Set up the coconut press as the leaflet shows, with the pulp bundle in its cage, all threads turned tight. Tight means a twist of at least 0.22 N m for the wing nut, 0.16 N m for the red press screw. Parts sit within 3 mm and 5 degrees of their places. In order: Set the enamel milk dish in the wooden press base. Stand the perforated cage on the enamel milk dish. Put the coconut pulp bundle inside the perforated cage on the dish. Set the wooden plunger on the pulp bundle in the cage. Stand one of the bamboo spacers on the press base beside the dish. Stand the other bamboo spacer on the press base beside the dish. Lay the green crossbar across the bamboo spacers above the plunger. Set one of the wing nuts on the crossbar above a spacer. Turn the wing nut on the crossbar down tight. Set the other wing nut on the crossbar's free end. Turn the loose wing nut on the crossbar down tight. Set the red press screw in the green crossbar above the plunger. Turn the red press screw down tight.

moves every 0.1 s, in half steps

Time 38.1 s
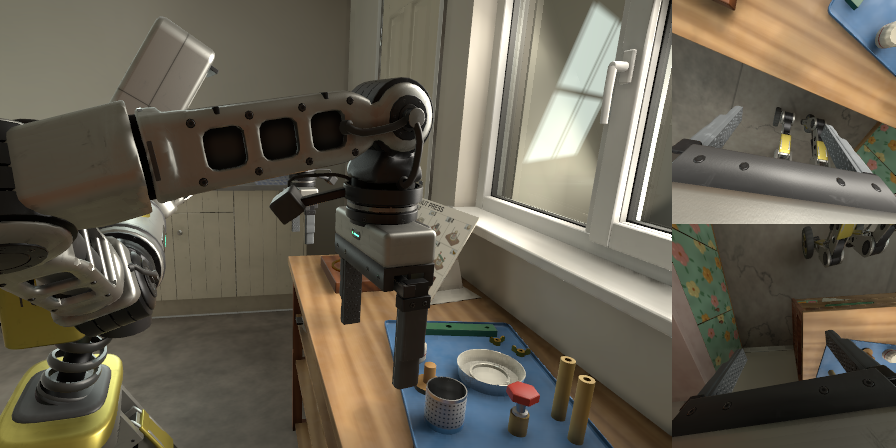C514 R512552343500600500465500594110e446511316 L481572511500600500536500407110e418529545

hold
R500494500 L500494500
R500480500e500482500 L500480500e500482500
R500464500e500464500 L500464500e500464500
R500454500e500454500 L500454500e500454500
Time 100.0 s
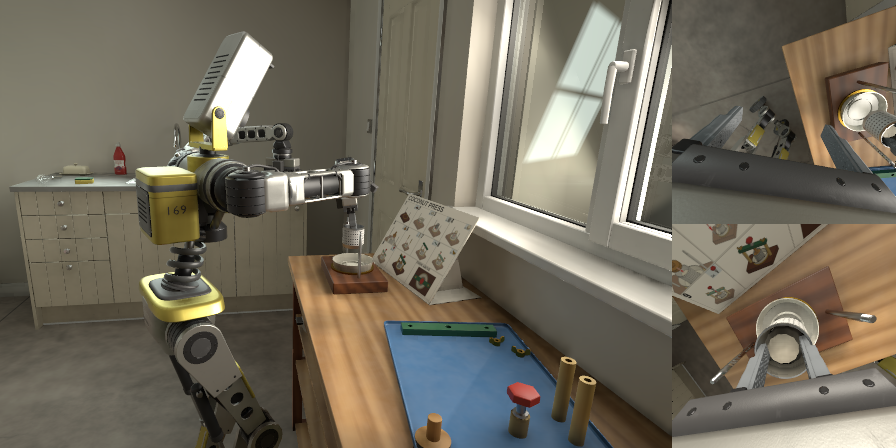C514 R518593601517598505498505400043e513537526 L455566627500600500595500468110e385520644

R500558500e502528499
R500536500
R500516500
R500504500
hold
hold
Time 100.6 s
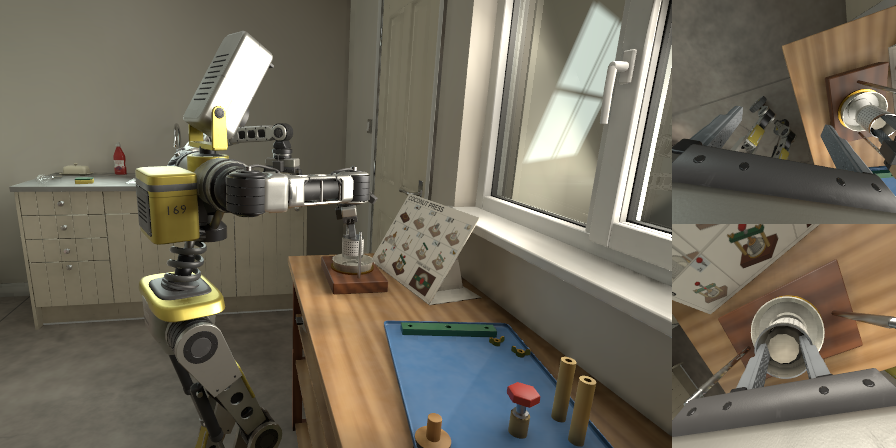C514 R518600601518598505498506400043e513541526 L455566627500600500595500468110e385519644

R500498500500500500490
R500498500500500500490
hold
R499500498500500500510
hold
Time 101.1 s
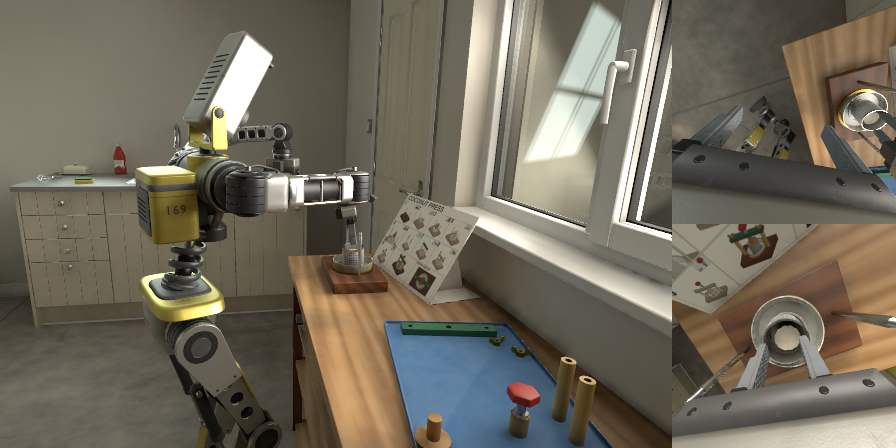C514 R518600601518598505498506400043e513541526 L455566627500600500595500468110e385519644

hold
hold
R500500500500500500540
R500500500500500500540
R500500500500500500519
hold
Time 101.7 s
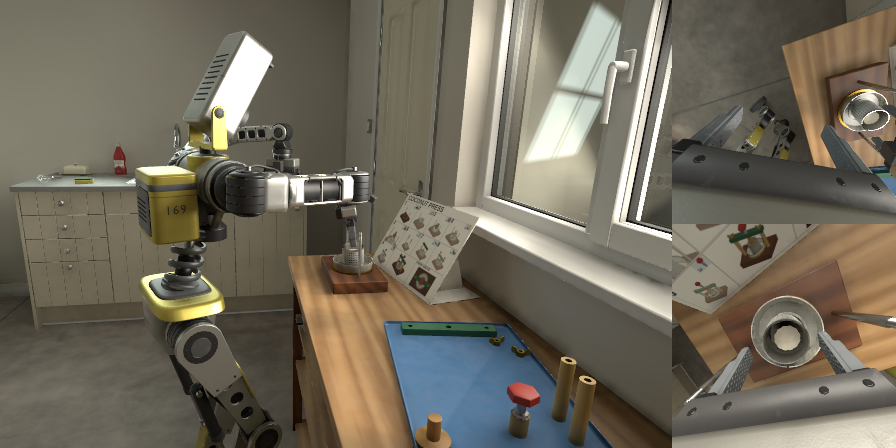C514 R518600601518598505498506400092e513541526 L455566627500600500595500468110e385519644

hold
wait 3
R500506500502502496500
R500514497505506491500
R500526497505506491500
R503540500
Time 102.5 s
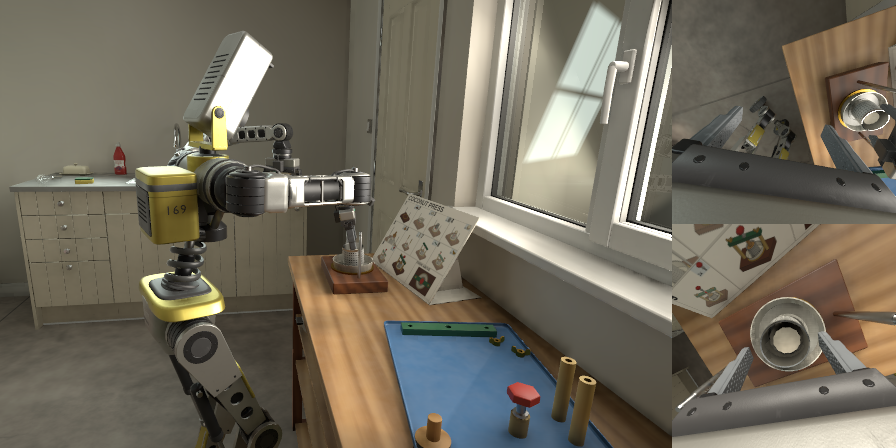C514 R518602601522597507496508400092e514542525 L454566627500600500595500468110e385519644

R502546503
R502542503
R502526503
R501510502
R500502500
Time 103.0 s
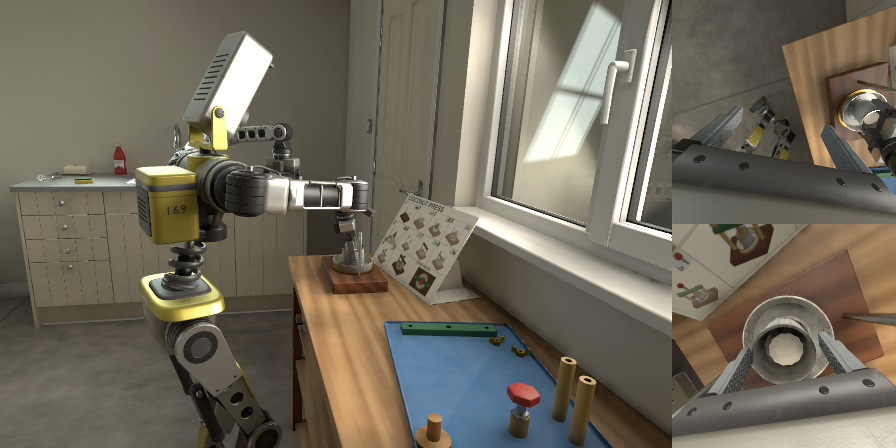C514 R519611601523597507496509400092e513547526 L455566627500600500595500468110e385519644

hold
hold
R500500500500500500460
R500500500500500500460
R500498500500500500460
R500498500500500500490
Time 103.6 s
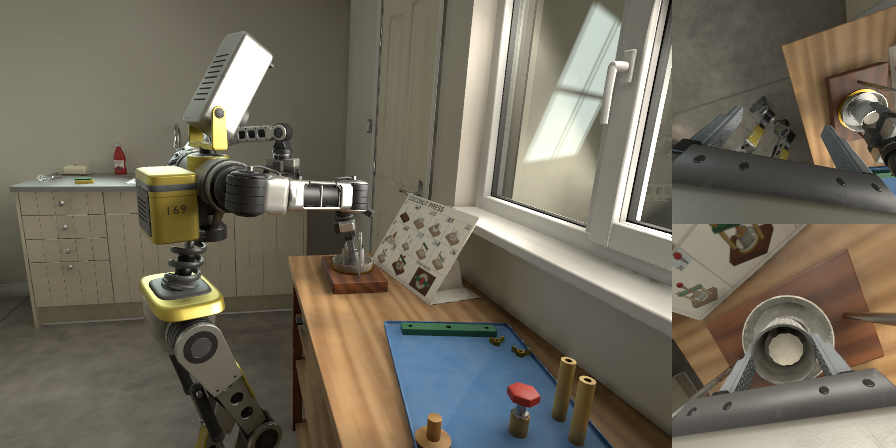C514 R519611601523597508496509400072e513547526 L455566627500600500595500468110e385519644

R500498500500500500490
R500498500502500499490
R500496500500500500500
R500490500497500502500
R500486503494500505500
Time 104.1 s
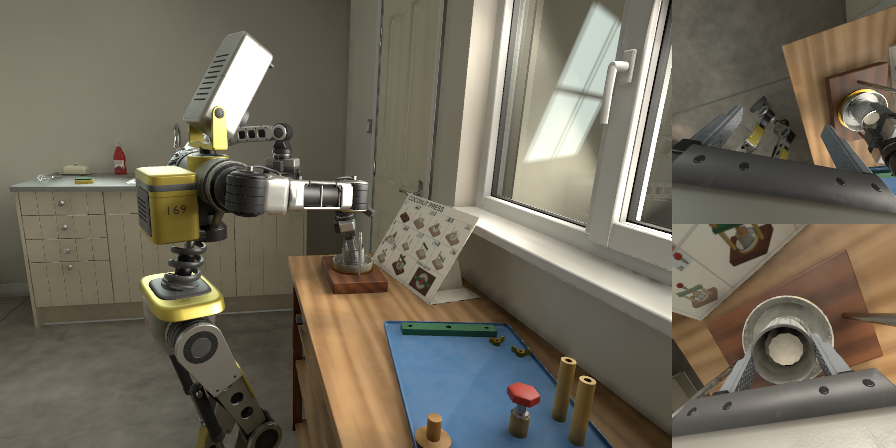C514 R519611601523597507496508400072e513547526 L455566627500600500595500468110e385519644

R498490501489500506500
R498496501488500507500
R500498500489500506500
R500498500494500505500
R497498500497500502500
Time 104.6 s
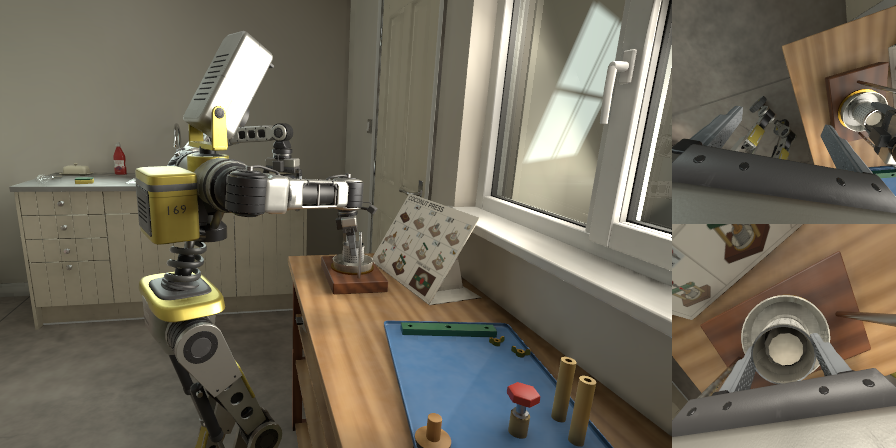C514 R519609601517599498495499400072e509546531 L455566627500600500595500468110e385519644

hold
R500498500
hold
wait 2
R502504499500500503500
R502512499501500504500
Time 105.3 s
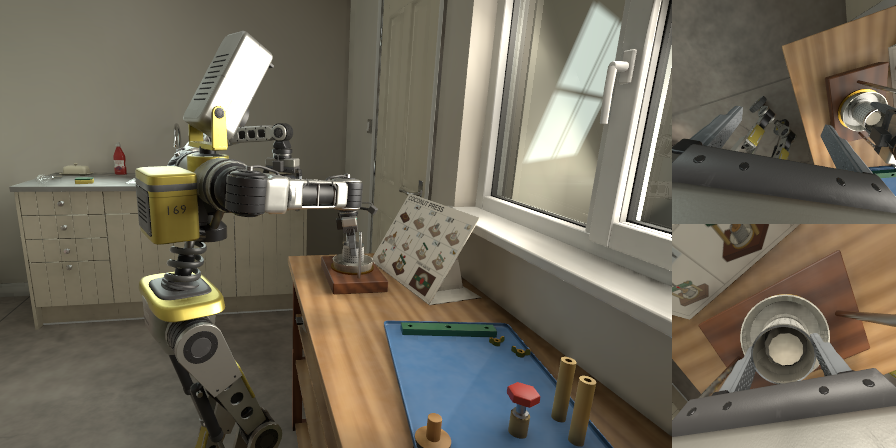C514 R519610601515599498495498400072e509547531 L455566627500600500595500468110e385519644

R500514500
R498512501
hold
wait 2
R498500501
hold
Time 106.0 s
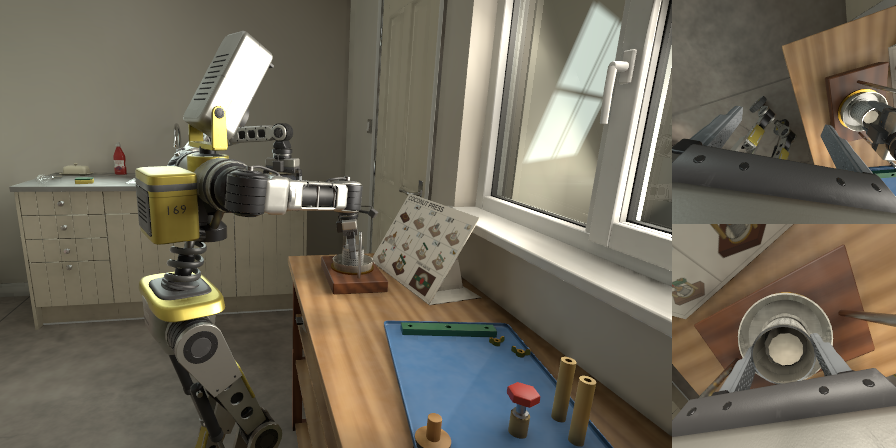C514 R519612601515599498495499400072e508548531 L455566627500600500595500468110e385519644

hold
R497500500
hold
hold
R500502500501500502514
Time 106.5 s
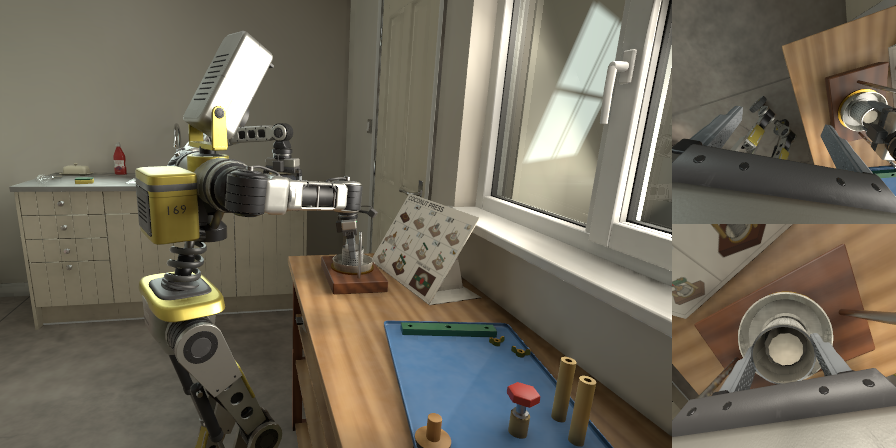C514 R518612602515599498495499400072e508548531 L455566627500600500595500468110e385519644

hold
R500500500498500501500
R500500500
R500498500
R500486500
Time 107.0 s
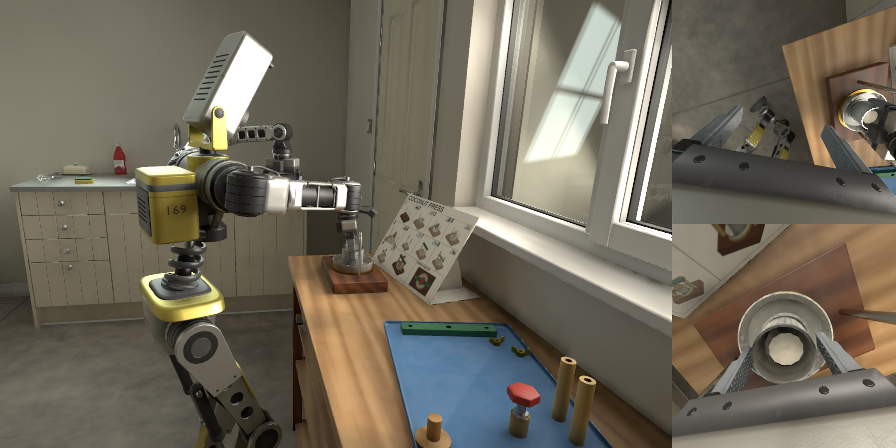C514 R518612602514599498495499400086e508548531 L455566627500600500595500468110e385519644

R500468500
R500452500
R502440499e506464498
R501422494500502500500e509454493
R503408485500504500500e514448486 Le502500499
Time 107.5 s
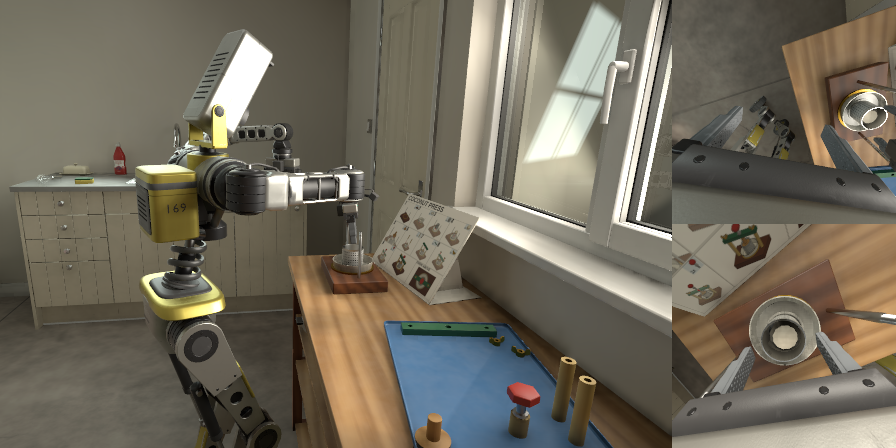C514 R518596601514599498494499400086e510541530 L455567627500600500595500468110e385519644

R504400461498510501500
R510398436494516502500
R515414409492522503500
R515436391491526502500
R517460377490530500500e541462404
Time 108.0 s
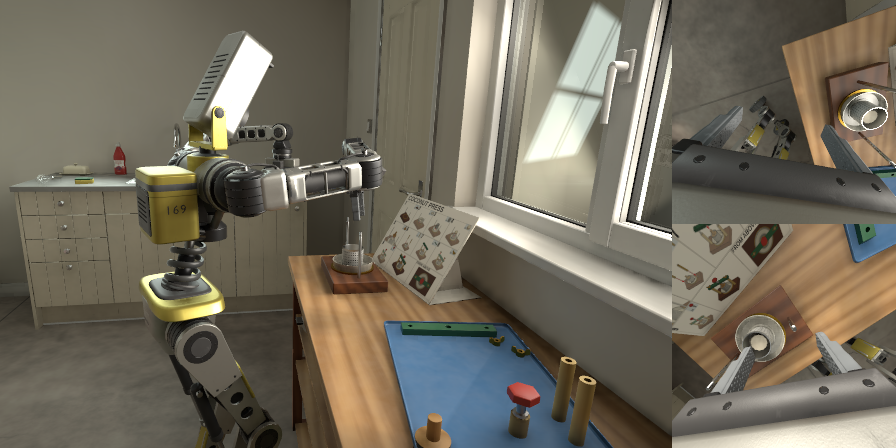C514 R522573579512599491477494403086e519529515 L455566627500600500595500468110e385519644

R519478370488532502500e532448395
R518494365488534502500e525460390
R518504365488534502500e519482393
R518514365487534500500e511484394
R519520367487534500500e503492395
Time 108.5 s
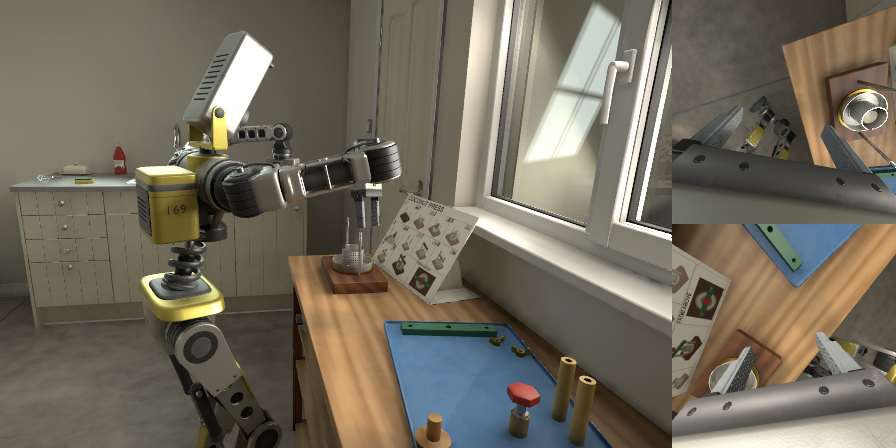C514 R526573547508598480451486414086e525520486 L455566627500600500595500468110e385519644

R518524368486532498500e499506396
R518528368486532498500e493518395
R518532371488532497500e486522396
R518534371486532496500
R519536373487530493500
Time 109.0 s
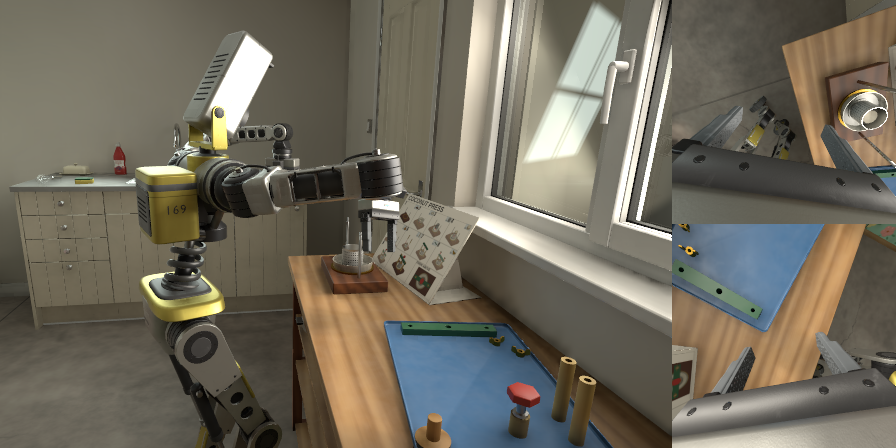C514 R531581508502594466426479437086e523525458 L455566627500600500595500468110e385519644

R517538374487530493500
R517538374487528493500
R517536374487528493500
R518538375485528491500
R518538375485528491500
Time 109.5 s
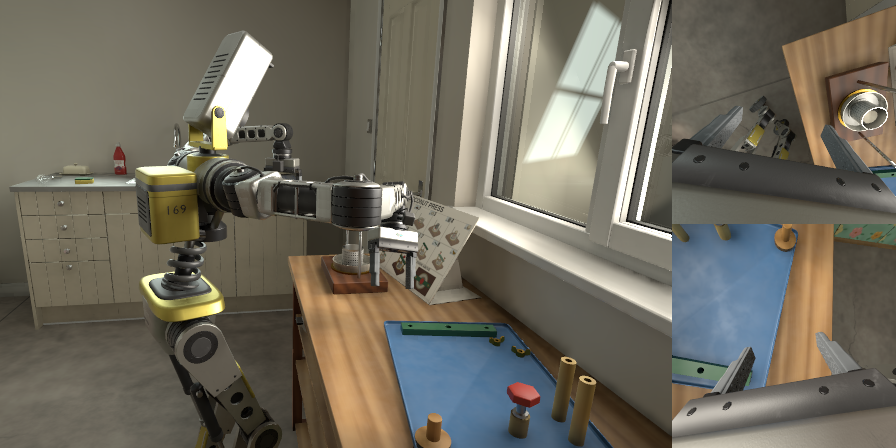C514 R536591474498589455410479461086e511534434 L454566627500600500595500468110e385519644

R518536375485528491500
R517536374484528490500
R518538375486526488500
R518538375484526487500
R518536375484526487500
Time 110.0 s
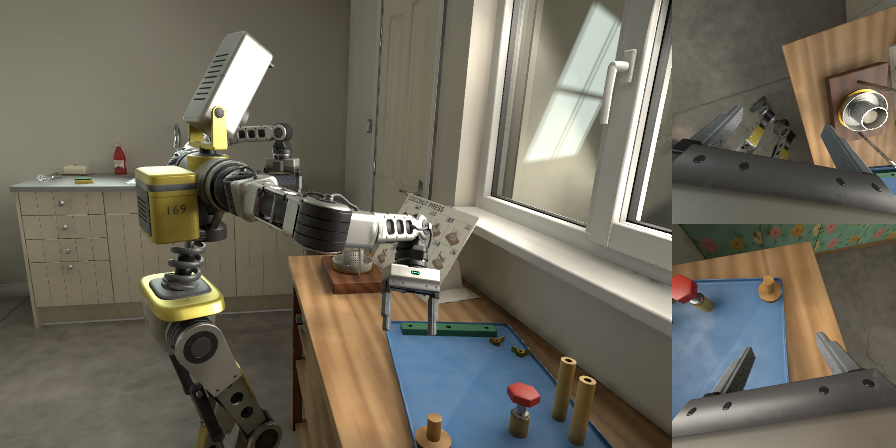C514 R541602440494583444402485489086e497541421 L454566627500600500595500468110e385519644

R520536377484526487500
R519536380484524487500e470510485
R517534384486522486500e480508488
R517528399487518487500e488506494
R515522419488516489500
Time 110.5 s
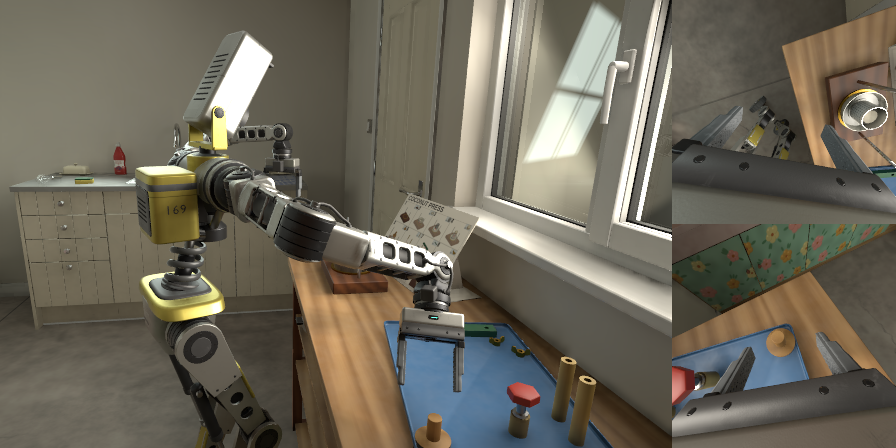C514 R545610410490576436401496511086e490543416 L454566627500600500595500468110e385519644

R512516444493510491500
R507510467495506494500
R503506485
R503502495
hold
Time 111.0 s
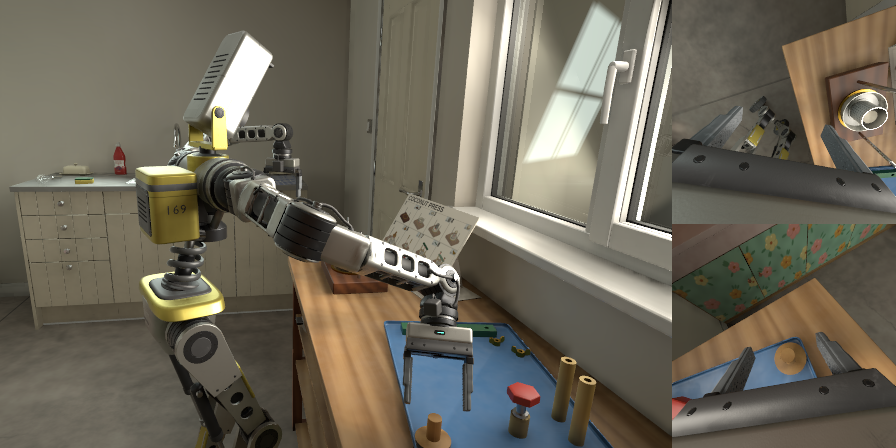C514 R546612403490574434401500515086e490543416 L455566627500600500595500468110e385519644

hold
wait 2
R501512502500500500460
R501528502
R500542500
R499548498
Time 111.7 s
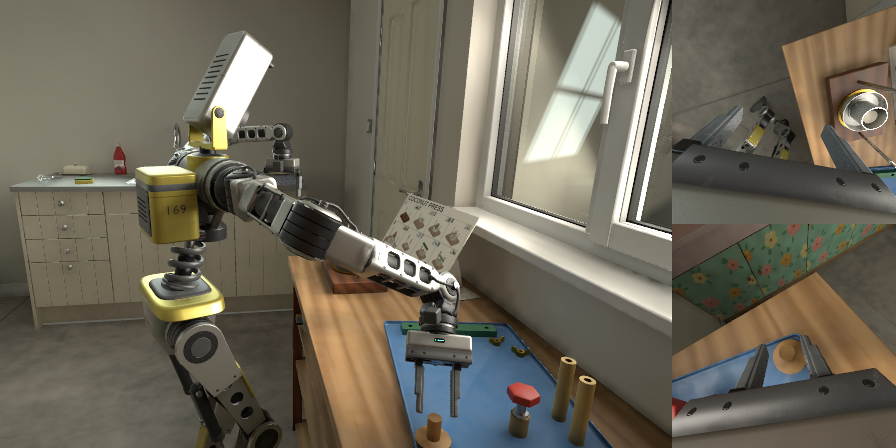C514 R547616403490574434401500515046e492542418 L455566627500600500595500468110e385519644

R500542500
R500530500
R498514501
hold
R500500500
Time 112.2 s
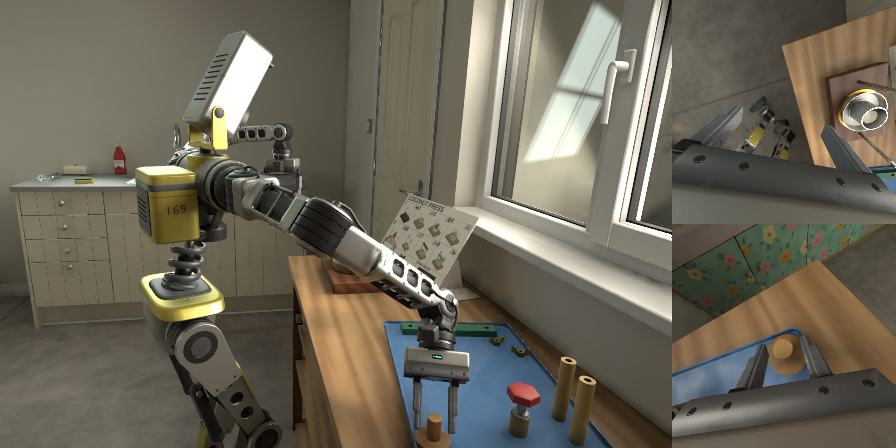C514 R546624403490574434401500515046e496542420 L455566627500600500595500468110e385519644

hold
R500500500500500500460
R500500500500500500460
R500500500500500500463
hold
R500498500
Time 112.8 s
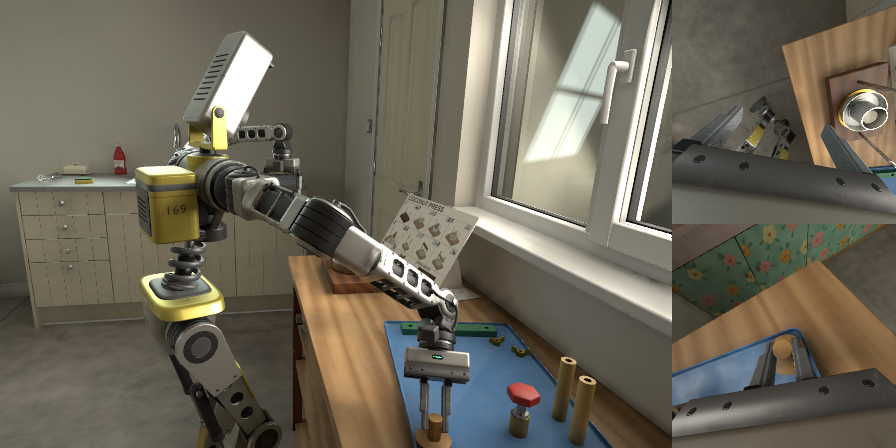C514 R546624403490574434401500515022e496542420 L455566627500600500595500468110e385519644

R500488500
R499476506
R497466525505494503500
R494462551511486507500
R489456580515476509500
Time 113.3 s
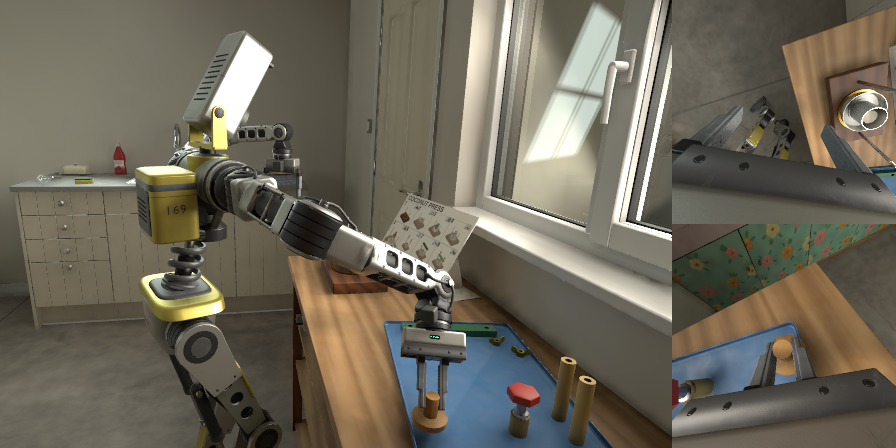C514 R545617411492578437400496508022e492542418 L455566627500600500595500468110e385519644

R487452605519468511500
R484452618521464514500
R483454623521462514500
R483456626522460511500
R482456629520460509500
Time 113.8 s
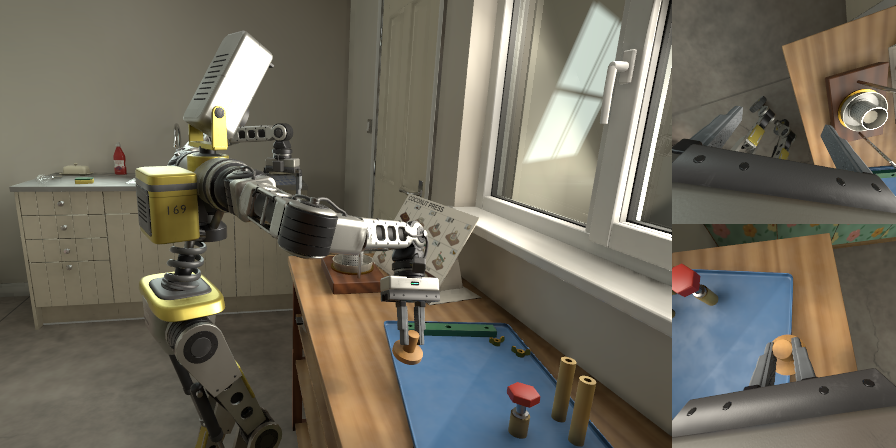C514 R541604443504588452405488471022e491541417 L455566627500600500595500468110e385519644

R482456629520458509500
R484458631519458508500
R484458631519456505500
R482458629518456503500
R482458629516456500500
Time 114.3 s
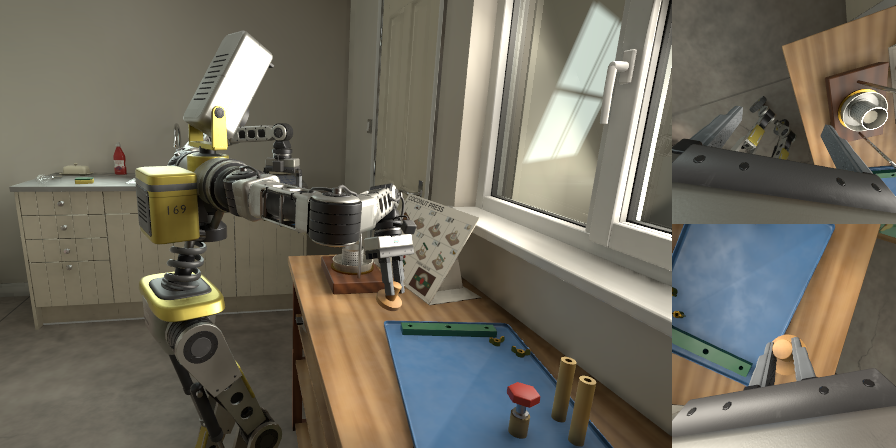C514 R536592478515594471425492434022e502539425 L455566627500600500595500468110e385519644

R484458631514456499500
R485458629513454497500e557468565
R485458629513454497500e554464572
R484458631511454494500e552466579
R482460629509454493500e546466584
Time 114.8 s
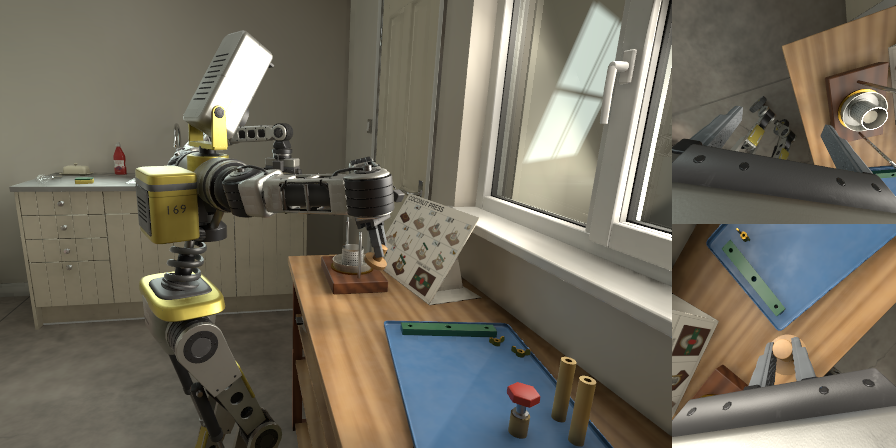C514 R532581513528596490459503409022e517531444 L455566627500600500595500468110e385519644

R484460631510456490500e539466591
R484462631508456488500e533470593
R484466631507454487500e524470598
R483470633508454484500e517474599
R485474635506454482500e510478602
